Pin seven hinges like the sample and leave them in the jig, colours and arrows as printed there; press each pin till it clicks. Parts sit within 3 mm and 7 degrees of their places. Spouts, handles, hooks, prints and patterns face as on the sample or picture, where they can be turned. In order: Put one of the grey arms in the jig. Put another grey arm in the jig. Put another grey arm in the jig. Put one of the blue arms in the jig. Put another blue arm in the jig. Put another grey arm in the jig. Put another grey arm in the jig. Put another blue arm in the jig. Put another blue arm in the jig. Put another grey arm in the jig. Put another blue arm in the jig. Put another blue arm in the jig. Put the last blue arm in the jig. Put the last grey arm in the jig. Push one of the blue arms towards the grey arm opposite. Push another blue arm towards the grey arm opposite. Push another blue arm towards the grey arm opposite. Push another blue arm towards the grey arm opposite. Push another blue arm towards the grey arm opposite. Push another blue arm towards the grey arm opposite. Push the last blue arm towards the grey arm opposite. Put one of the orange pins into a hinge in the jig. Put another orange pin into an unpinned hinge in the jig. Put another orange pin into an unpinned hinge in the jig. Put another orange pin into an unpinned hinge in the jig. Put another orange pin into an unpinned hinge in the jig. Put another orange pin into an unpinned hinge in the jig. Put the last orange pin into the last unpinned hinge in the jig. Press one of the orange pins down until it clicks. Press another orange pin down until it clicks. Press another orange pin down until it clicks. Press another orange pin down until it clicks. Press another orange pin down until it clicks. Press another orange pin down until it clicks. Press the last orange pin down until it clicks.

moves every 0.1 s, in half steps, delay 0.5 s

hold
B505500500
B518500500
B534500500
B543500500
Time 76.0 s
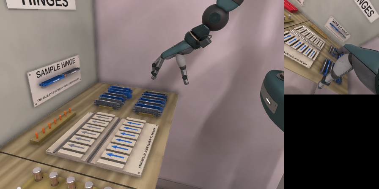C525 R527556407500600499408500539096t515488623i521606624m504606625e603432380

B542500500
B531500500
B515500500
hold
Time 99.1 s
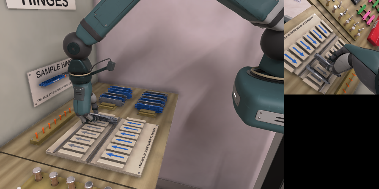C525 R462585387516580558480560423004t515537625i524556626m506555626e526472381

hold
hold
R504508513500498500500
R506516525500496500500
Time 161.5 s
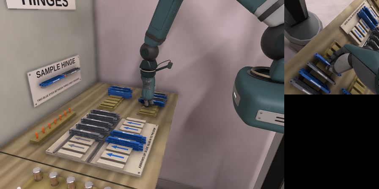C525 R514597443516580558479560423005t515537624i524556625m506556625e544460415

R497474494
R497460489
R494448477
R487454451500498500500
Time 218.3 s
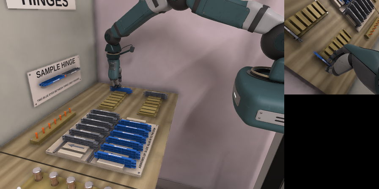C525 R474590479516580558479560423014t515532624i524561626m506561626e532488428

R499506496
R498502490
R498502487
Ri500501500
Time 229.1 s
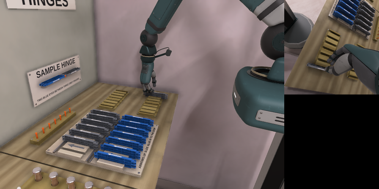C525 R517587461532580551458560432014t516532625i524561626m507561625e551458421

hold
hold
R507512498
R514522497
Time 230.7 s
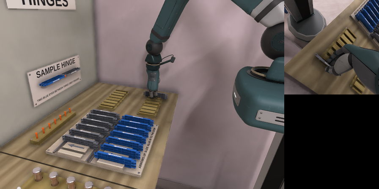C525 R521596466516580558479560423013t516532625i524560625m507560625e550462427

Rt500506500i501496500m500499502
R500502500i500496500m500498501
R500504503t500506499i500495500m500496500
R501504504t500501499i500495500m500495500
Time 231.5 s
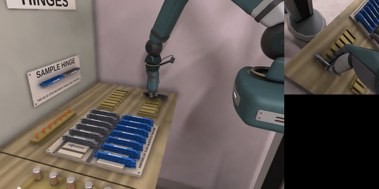C525 R520597464516580558479560423007t516535625i524557625m506556625e549462426

R500502503m500498499
hold
hold
R500498500
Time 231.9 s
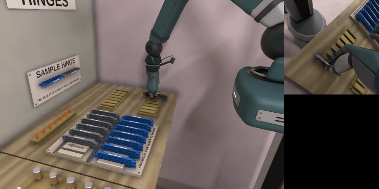C525 R520597465516580558479560423005t515536625i524556625m506556625e549463426

R499494496
R498488493
R498484493
R498478493
R497472492
R494458486
R487448476500498500500
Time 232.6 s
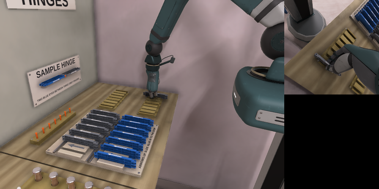C525 R520596465516580558479560423005t515537625i524557625m507557625e549462426

R470456451t501505499i499497499m499496498
R455472426500496500500
R446486412500494500500
R445496407500494500500
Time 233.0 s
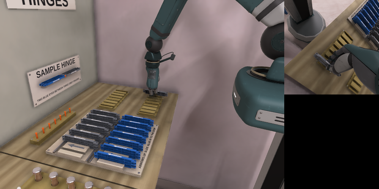C525 R520592463516580558479560423004t515538624i524557625m507557625e551459424

R445500407500496500500
R442502407500496500500
R442500407500494500500
R444500409
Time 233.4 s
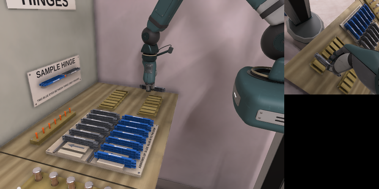C525 R514583453515580558480560423004t515537625i524557625m506556625e552453415

R445500407500496500500
R445502407500496500500
R445502407
R444500409
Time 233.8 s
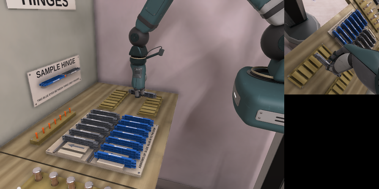C525 R502583434513580559483560422004t516537625i523557625m506556625e546453405

R444500409
R444500409
R444500409
R444500409500502500500
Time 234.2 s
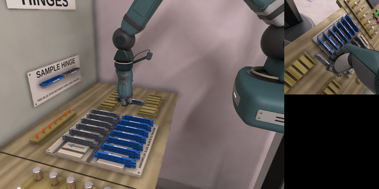C525 R490583414511580559485560421004t516537625i523557625m506556625e540455394

R444500409500504500500
R444500409500504500500
R444500409500504500500
R444502409499506501500
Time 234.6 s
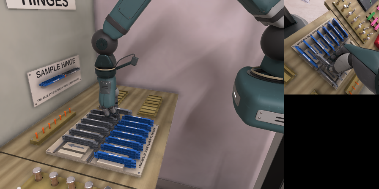C525 R477583394511580559486560421004t516537625i523557625m506556625e534460384

R445506410500508503500t500505499
R448512416499508501500
R462524438
R477534464500502500500
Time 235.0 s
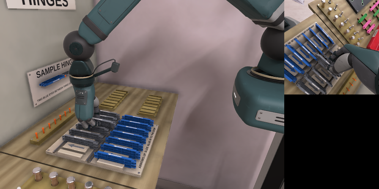C525 R465583375513580559484560422004t516537625i523557625m506556625e529468375

R490526485
R496512496
R499502499
R500500500499500501500
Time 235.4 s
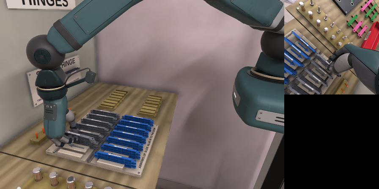C525 R454584356516580558480560423004t515537625i523557625m506556625e523480365

R500500500
hold
hold
R503508514500498500500
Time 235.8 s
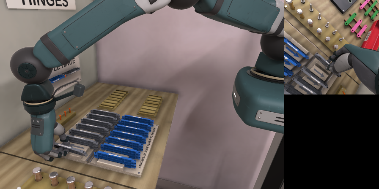C525 R450589351516580558479560423004t515537625i523557625m506556625e520488363

R507516527500496500500
R506516525
R504514515
R503510508
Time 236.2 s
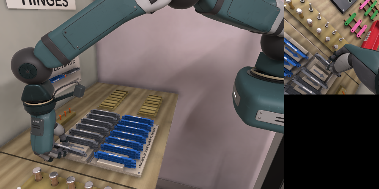C525 R450589351516580558479560423004t515537625i523557625m506556625e521488363

R501508504
hold
hold
hold
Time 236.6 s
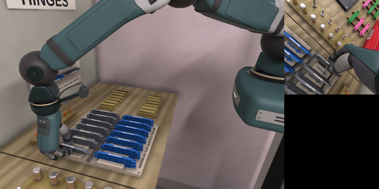C525 R451592355515580558480560423004t515537625i523557625m506556625e520487364

R501498501t500502499i500498499m500499499
R501498504t500501500i500501500m500499500
R502500507t500498500i500502500m500502500
R502502507500502500500t500496500i500504500m500504500
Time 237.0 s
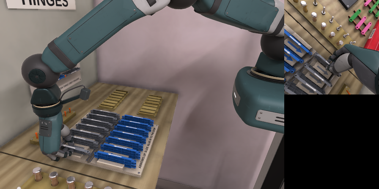C525 R452593356515580558480560423004t515537625i523557625m506556625e520488365

R502502507t500492500i500506500m500507500
R503502508500502500500t500494499i500504500m500505500
R503500508500502500500t500497499
R503500508t500500499
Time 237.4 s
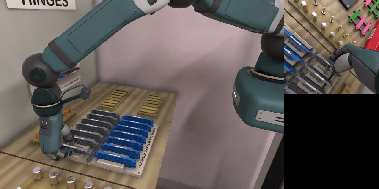C525 R452593356515580558480560423006t515537625i524558625m506557625e520488365

R502500507t500501500
R502502507
hold
hold
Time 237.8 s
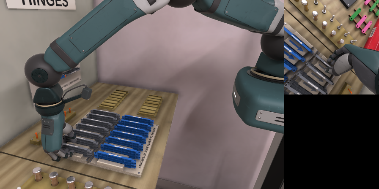C525 R452593358516580558479560423018t515530625i524563625m506563625e520487366

hold
R499492496
R497484492
R498476490
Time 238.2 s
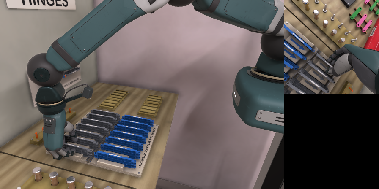C525 R453594359516580558479560423018t515531624i524563625m506563625e520487366

R504472493
R528472494500502500500
R556478491
R585486485500502500500
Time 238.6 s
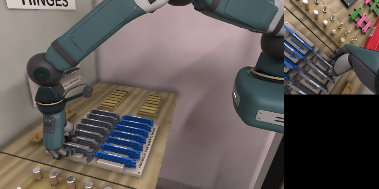C525 R452593359516580558479560423017t515531624i524563625m506563625e520486366

R603494480500504500500
R611498477
R611500477
R614500477
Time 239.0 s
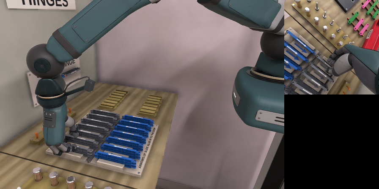C525 R456587357516580558478560423017t515531624i524563625m506563625e522482366

R614502477
R611506480501498499500
R600512483501496499500
R561526489
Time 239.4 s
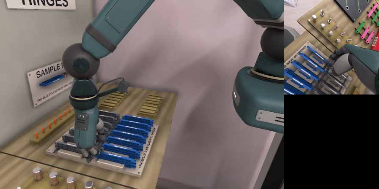C525 R478586352516580557477560423017t515531624i524563625m506563625e532467363

R521536495
R501530499
R500516500
R501504501500500500500
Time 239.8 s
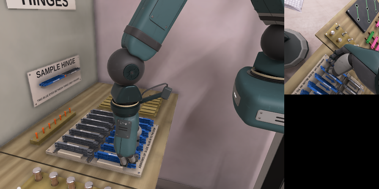C525 R501587348516580558478560423017t515531624i524563625m506563625e542456360

hold
hold
hold
R486500503
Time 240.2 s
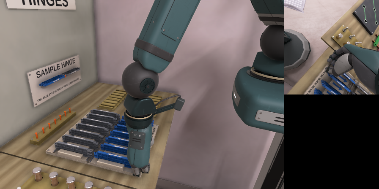C525 R506593347516580558479560423017t515531624i524563625m506563625e542457357

R473500507
R473500507
R480500506
R485500504
